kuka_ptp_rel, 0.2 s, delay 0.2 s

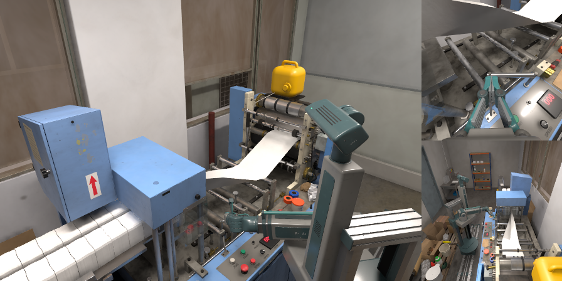R joints -67 80 6 6 -62 -66 88, 430 425 942, 87 -1 -50, -1 -100 -1, 0. Torso joints 644. Base. Camera -747 711 1979, 89 -15 -43, -17 -99 0

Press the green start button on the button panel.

PTP_REL {A1 2.82, A2 -0.23, A3 0.5, A4 0.5, A5 9.45, A6 -0.15, A7 -6.11}
